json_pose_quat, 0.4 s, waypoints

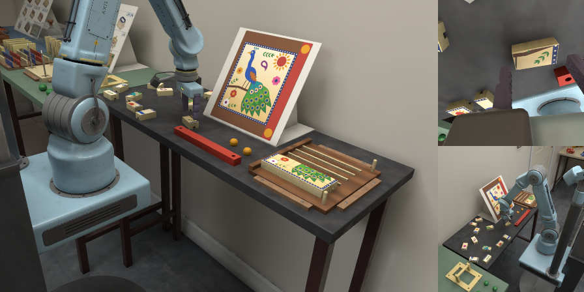R 409 34 46, 0 0 -100, -26 -97 0, 64. Base. Camera -249 -792 443, 63 64 -45, 73 -68 4
{"arm": {"position": [0.409, 0.034, 0.046], "rotation": [0.002, 0.992, -0.129, -0.001], "gripper": 0.064}, "base": [0.000, 0.000, 0.000]}

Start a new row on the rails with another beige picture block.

{"arm": {"position": [0.408, 0.033, 0.023], "rotation": [0.002, 0.992, -0.129, 0.000]}}
